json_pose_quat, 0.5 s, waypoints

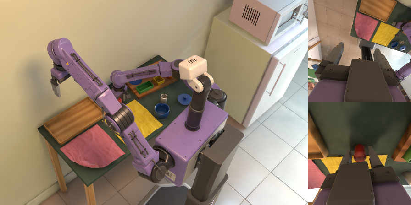R 591 -107 32, 0 0 -100, -1 -100 0, 52. L 518 277 543, 0 0 -100, 0 -100 0, 94. Base. Camera -324 854 1672, 36 -52 -78, -77 -63 7
{"right": {"position": [0.591, -0.107, 0.032], "rotation": [0.001, -1.000, 0.003, -0.002], "gripper": 0.052}, "left": {"position": [0.518, 0.277, 0.543], "rotation": [0.000, -1.000, 0.000, 0.000], "gripper": 0.094}, "base": [0.000, 0.000, 0.000]}

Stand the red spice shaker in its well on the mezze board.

{"right": {"position": [0.591, -0.108, 0.046], "gripper": 0.023}}
